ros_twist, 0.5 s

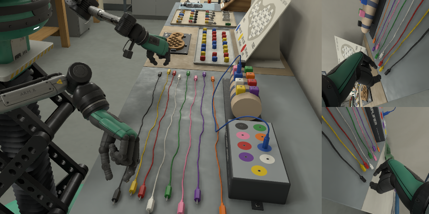R 401 -326 58, 0 -57 -82, 100 -1 1, 10, tips 15 29 124, 15 65 125, 6 43 74, -10 41 66, -22 39 59. L 399 315 59, 0 57 -82, -100 -1 -1, 11, tips 15 -29 124, 15 -66 126, 6 -43 74, -10 -40 66, -21 -39 60. Base. Camera 555 -814 508, -12 86 -49, 99 14 1

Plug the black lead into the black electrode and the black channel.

right_twist: {linear: {x: -0.004, y: -0.003, z: -0.002}, angular: {x: 0.00, y: 0.01, z: 0.00}}
right_gripper: {position: 0.011}
right_thumb: {thumb_x: 0.000, thumb_y: 0.000, thumb_z: 0.000}
right_index: {index_x: 0.000, index_y: 0.000, index_z: 0.000}
right_middle: {middle_x: 0.000, middle_y: 0.000, middle_z: 0.000}
right_ring: {ring_x: 0.000, ring_y: 0.000, ring_z: 0.000}
right_little: {little_x: 0.000, little_y: 0.000, little_z: 0.000}
left_twist: {linear: {x: -0.002, y: 0.000, z: -0.003}, angular: {x: 0.00, y: 0.00, z: 0.00}}
left_gripper: {position: 0.011}
left_thumb: {thumb_x: 0.000, thumb_y: 0.000, thumb_z: 0.000}
left_index: {index_x: 0.000, index_y: 0.000, index_z: 0.000}
left_middle: {middle_x: 0.000, middle_y: 0.000, middle_z: 0.000}
left_ring: {ring_x: 0.000, ring_y: 0.000, ring_z: 0.000}
left_little: {little_x: 0.000, little_y: 0.000, little_z: 0.000}
cmd_vel: {linear: {x: 0.000, y: 0.000}, angular: {z: 0.000}}
